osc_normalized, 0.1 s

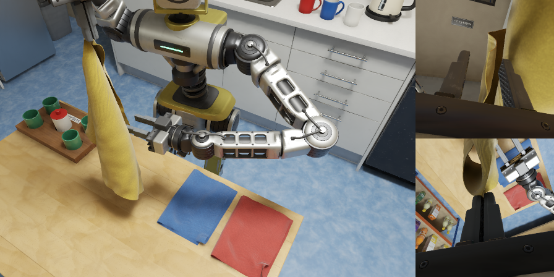R 388 -21 1377, 2 4 -100, -91 42 0, 2. L 325 -13 1079, 0 -100 -3, 100 0 0, 37. Base. Camera 832 422 1691, -64 -27 -72, -40 92 1

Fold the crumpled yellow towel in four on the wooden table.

[0.000, 0.000, 0.000, 0.000, 0.000, 0.000, 1.00, -0.003, -0.025, 0.000, 0.000, 0.000, 0.000, 0.34, 0.000, 0.000, 0.000]
